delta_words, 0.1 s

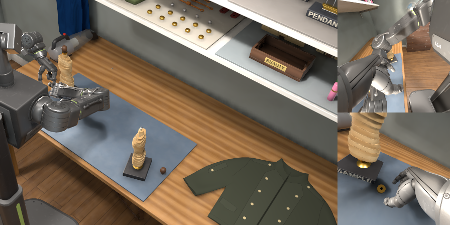R -353 1524 1586, -17 97 19, 75 0 67, 28, tips 12 12 104, 13 67 105, 5 37 62, -8 34 56, -18 33 50. L -407 1227 1378, -10 87 -48, -97 1 22, 25, tips 13 -14 104, 13 -65 105, 5 -37 62, -8 -34 55, -18 -33 50. Base. Camera 1596, 8 70 71, 99 -11 0

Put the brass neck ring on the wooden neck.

R down 2 away 2t500500500i500500500m500500500r500500500l500500500 L right 0 tipaway 0 close 1t500500500i500500500m500500500r500500500l499500499 B500500500
